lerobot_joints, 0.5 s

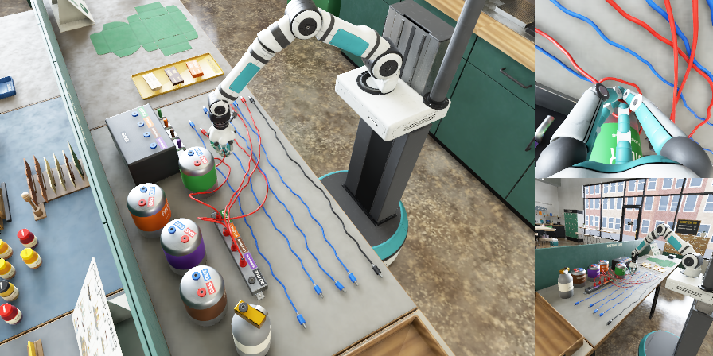R joints 16 51 89 0 40 -87, 630 -161 68, 0 0 -100, 32 95 0, 3, tips 0 -10 146, 3 -1 148, 7 9 148, -4 6 150, -8 -3 146. Torso joints 747. Base. Camera 1008 910 1285, -30 -56 -78, -88 47 0
{"j1.pos": 15.9, "j2.pos": 51.2, "j3.pos": 88.7, "j4.pos": 0.3, "j5.pos": 39.9, "j6.pos": -87.3, "grip.pos": 2, "thumb_x.pos": 0.0, "thumb_y.pos": -10.1, "thumb_z.pos": 146.2, "index_x.pos": 2.7, "index_y.pos": -0.7, "index_z.pos": 147.9, "middle_x.pos": 7.5, "middle_y.pos": 8.8, "middle_z.pos": 148.0, "ring_x.pos": -4.3, "ring_y.pos": 6.1, "ring_z.pos": 150.2, "little_x.pos": -8.4, "little_y.pos": -3.0, "little_z.pos": 146.1, "t1.pos": 747.5, "forward.pos": 0.0, "left.pos": 0.0, "turn_left.pos": 0.0}

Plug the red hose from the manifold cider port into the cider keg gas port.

{"j1.pos": 12.9, "j2.pos": 54.5, "j3.pos": 89.0, "j4.pos": 0.4, "j5.pos": 36.3, "j6.pos": -84.5, "grip.pos": 16, "thumb_x.pos": 0.0, "thumb_y.pos": 11.0, "thumb_z.pos": 132.2, "index_x.pos": -27.7, "index_y.pos": 9.3, "index_z.pos": 123.6, "middle_x.pos": -12.7, "middle_y.pos": -18.3, "middle_z.pos": 123.2, "ring_x.pos": 17.3, "ring_y.pos": -23.9, "ring_z.pos": 123.2, "little_x.pos": 20.6, "little_y.pos": 6.8, "little_z.pos": 123.3, "t1.pos": 747.5, "forward.pos": -0.1, "left.pos": -0.1, "turn_left.pos": 0.0}
